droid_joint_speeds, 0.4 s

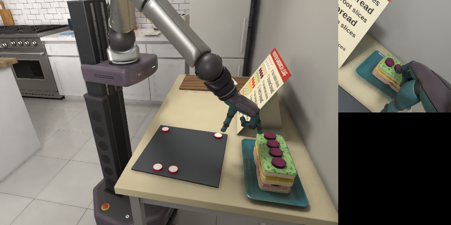R joints 45 52 29 90 14 15 -60, 615 -166 129, 0 0 -100, 96 27 0, 67, tips 15 -9 124, 15 102 125, 6 43 74, -10 40 66, -21 39 59. Torso joints 768. Base. Camera 683 -800 522, -40 78 -47, 90 44 -4

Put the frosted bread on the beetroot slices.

[0.06, -0.22, 0.24, 0.74, 0.05, -0.51, 0.02, 0.30, 0.000, 0.000, 0.000, 0.000, 0.000, 0.000, 0.000, 0.000, 0.000, 0.000, 0.000, 0.000, 0.000, 0.000, 0.000, 0.000, 0.000, 0.000, 0.000]
